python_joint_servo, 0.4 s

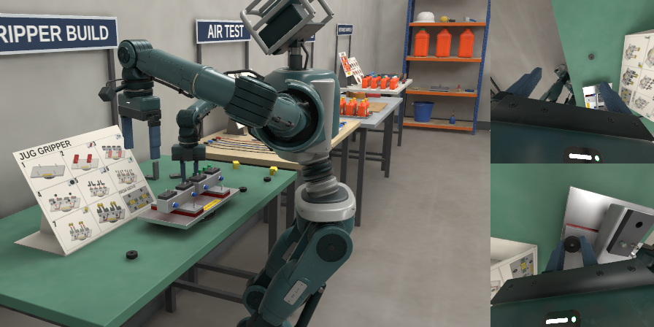R joints 84 40 -98 118 -99 81 164, 372 -120 82, 0 1 -100, -100 -9 0, 29. L joints 142 73 -122 106 -71 104 -103, 381 383 316, 0 0 -100, 71 -71 0, 110. Torso joints 389. Base. Camera 65 1425 578, 7 -96 -27, -100 -8 0
right.servo_j([1.474, 0.691, -1.716, 2.063, -1.731, 1.411, 2.866])
right.gripper.move(0.029)
left.servo_j([2.486, 1.266, -2.124, 1.852, -1.234, 1.814, -1.802])
left.gripper.move(0.110)
torso.move(0.389)
base.move(0.000, 0.000, 0.000)

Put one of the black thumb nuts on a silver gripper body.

right.servo_j([1.484, 0.688, -1.727, 2.057, -1.719, 1.407, 2.326])
right.gripper.move(0.044)
